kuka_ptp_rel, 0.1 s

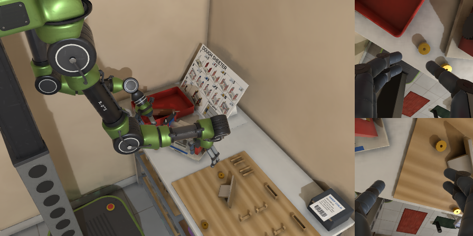R joints 17 10 77 32 -108 57, 489 -292 130, 3 -3 -100, 34 -94 4, 94, tips 0 -56 146, 12 54 147, -12 55 146. L joints -19 -9 90 34 -56 121, 400 57 78, -1 0 -100, 42 -91 -1, 37, tips 0 28 146, 12 -27 147, -12 -26 147. Torso joints 830. Base. Camera -94 -996 1223, 39 61 -69, 84 -55 0

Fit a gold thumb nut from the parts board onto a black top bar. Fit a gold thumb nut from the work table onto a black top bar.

R: PTP_REL {A1 3.19, A2 -0.33, A3 -0.70, A4 -0.98, A5 -0.55, A6 -2.56}
R: GRIP(86.8)
R: SET_thumb({thumb_x 0.0, thumb_y 7.8, thumb_z 0.7})
R: SET_index({index_x 0.0, index_y -7.6, index_z 0.7})
R: SET_middle({middle_x 0.0, middle_y -6.6, middle_z 0.7})
L: PTP_REL {A1 -0.77, A2 0.71, A3 -1.94, A4 -1.69, A5 2.80, A6 3.60}
L: GRIP(38.1)
